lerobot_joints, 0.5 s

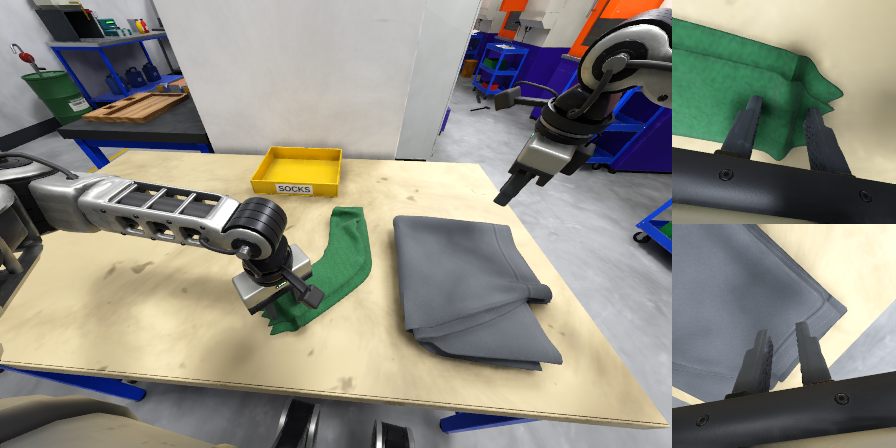R joints 105 47 -95 97 -86 88 -10, 496 -217 181, 18 2 -98, 85 -50 15, 23. L joints 78 49 -96 135 -107 85 -43, 291 150 16, 1 0 -100, -76 64 0, 39. Torso joints 348. Base. Head 11 45. Camera 119 16 424, 70 14 -70, 20 -98 0
{"right_j1.pos": 105.2, "right_j2.pos": 47.2, "right_j3.pos": -94.6, "right_j4.pos": 97.0, "right_j5.pos": -86.2, "right_j6.pos": 87.8, "right_j7.pos": -10.4, "right_grip.pos": 21, "left_j1.pos": 78.0, "left_j2.pos": 49.3, "left_j3.pos": -96.1, "left_j4.pos": 134.8, "left_j5.pos": -106.6, "left_j6.pos": 84.8, "left_j7.pos": -43.5, "left_grip.pos": 36, "t1.pos": 347.6, "forward.pos": 0.0, "left.pos": 0.0, "turn_left.pos": 0.0, "pan.pos": 11.5, "tilt.pos": 44.8}

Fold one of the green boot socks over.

{"right_j1.pos": 105.2, "right_j2.pos": 47.2, "right_j3.pos": -94.6, "right_j4.pos": 96.9, "right_j5.pos": -86.1, "right_j6.pos": 87.9, "right_j7.pos": -10.5, "right_grip.pos": 21, "left_j1.pos": 77.7, "left_j2.pos": 48.3, "left_j3.pos": -96.2, "left_j4.pos": 133.6, "left_j5.pos": -107.0, "left_j6.pos": 84.5, "left_j7.pos": -43.6, "left_grip.pos": 22, "t1.pos": 347.4, "forward.pos": -0.3, "left.pos": 0.0, "turn_left.pos": 0.0, "pan.pos": 11.5, "tilt.pos": 44.7}
